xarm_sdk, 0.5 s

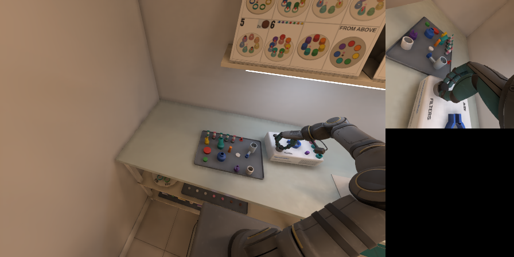R 511 -111 97, 0 -1 -100, 35 94 -1, 18, tips 13 21 105, 21 52 105, 5 51 105. Base. Head 17 49. Camera 14 181 662, 63 19 -75, 29 -96 0
arm.set_servo_cartesian([510.7, -111.2, 96.7, -179.5, 0.2, 159.8])
arm.set_gripper_position(185)
arm.move_thumb(13.0, 21.2, 104.6)
arm.move_index(20.6, 51.8, 104.6)
arm.move_middle(5.4, 50.9, 104.8)
base.move(0.0, 0.0, 0.0)
head.move(17.1, 48.6)

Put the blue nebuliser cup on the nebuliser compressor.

arm.set_servo_cartesian([511.2, -110.7, 112.0, -179.5, 0.2, 159.8])
arm.set_gripper_position(325)
arm.move_thumb(13.0, 18.1, 104.5)
arm.move_index(20.6, 60.2, 104.9)
arm.move_middle(5.5, 60.9, 105.5)
base.move(0.0, 0.2, 0.0)
